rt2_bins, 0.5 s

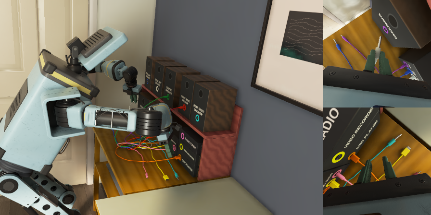R 555 -251 849, 29 -23 -93, -63 -77 0, 28. L 546 308 935, 27 26 -93, 69 -72 0, 11. Base. Camera -69 -1401 1537, 41 85 -33, 91 -40 9

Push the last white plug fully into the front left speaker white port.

0 113 105 125 128 128 58 189 133 95 166 127 128 61 254 128 128 128
